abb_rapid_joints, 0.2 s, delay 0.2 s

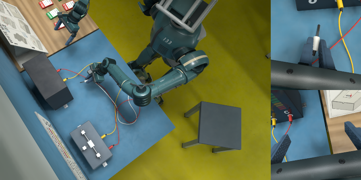R joints 111 61 -122 104 -114 38 45, 585 -294 986, 68 15 -72, 21 -98 0, 110. L joints 97 10 -118 95 -130 60 97, 542 -16 891, 63 -9 -77, -14 -99 0, 12. Torso joints 387. Base. Camera 613 500 2227, -22 -25 -94, -90 41 10
T_ROB_R: MoveAbsJ [111.5,61.2,-122.4,104.2,-113.9,38.0,45.4], vmax, fine, tool0;
T_ROB_R: g_MoveTo 110.0;
T_ROB_L: MoveAbsJ [96.8,9.8,-118.3,95.3,-130.4,59.6,97.0], vmax, fine, tool0;
T_ROB_L: g_MoveTo 12.5;
Set_torso [387.2];
Set_base [0.0,0.0,0.0];

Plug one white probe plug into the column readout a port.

T_ROB_R: MoveAbsJ [111.5,61.2,-122.4,104.2,-113.8,38.0,45.3], vmax, fine, tool0;
T_ROB_L: MoveAbsJ [89.1,-2.7,-118.0,73.5,-131.8,68.5,106.9], vmax, fine, tool0;
T_ROB_L: g_MoveTo 0.0;
Set_base [0.2,0.0,0.0];
